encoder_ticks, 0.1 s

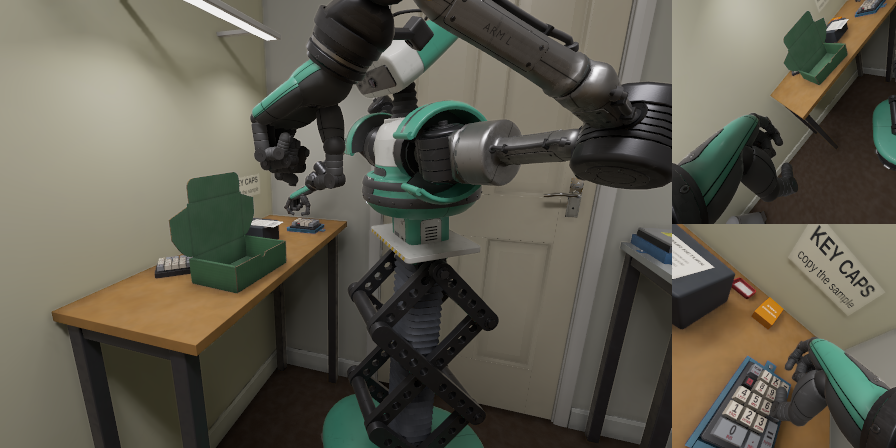R joints 47 129 -88 120 52 -13 61, 250 -585 50, 1 0 -100, 87 -49 1, 16, tips 17 25 106, 17 69 108, 7 44 74, -10 40 66, -21 40 59. L joints 82 108 -52 106 128 -87 -43, 329 438 326, 1 0 -100, -65 76 -1, 16, tips 17 -25 107, 17 -69 108, 7 -43 74, -10 -40 66, -21 -39 60. Torso joints 281. Base. Camera 372 829 392, -19 -95 -26, -98 20 0
2583,3518,1052,3415,2642,1900,2740,16,17,25,106,17,69,108,7,44,74,-10,40,66,-21,40,59,2984,3279,1455,3253,3507,1063,1553,16,17,-25,107,17,-69,108,7,-43,74,-10,-40,66,-21,-39,60,281,0,0,2048

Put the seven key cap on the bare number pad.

2434,3598,1164,3439,2772,1969,2705,17,17,25,106,17,69,108,7,44,74,-10,40,66,-22,39,59,2984,3278,1454,3252,3506,1063,1553,16,17,-25,107,16,-70,107,7,-43,74,-10,-40,66,-22,-40,59,281,0,0,2048
